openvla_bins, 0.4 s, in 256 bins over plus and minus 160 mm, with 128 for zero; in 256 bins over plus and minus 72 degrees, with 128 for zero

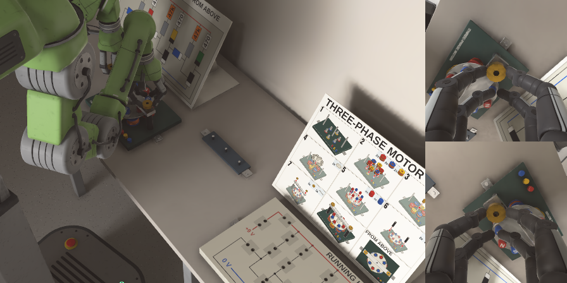R -184 -123 1570, -1 65 76, -100 2 -3, 24, tips 19 -20 147, 18 20 147, -18 9 144, -18 -10 144. L -286 -222 1658, 0 66 75, 25 -73 64, 22, tips 18 19 147, 18 -19 147, -18 -8 143, -18 9 143. Base. Camera 2005, 0 -66 -75

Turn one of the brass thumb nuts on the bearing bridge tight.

139 133 124 128 185 194 17 128 135 125 128 117 124 128 118 124 128 138 124 120 135 123 128 179 186 16 128 132 130 128 123 131 128 123 131 128 134 131 128 128 128
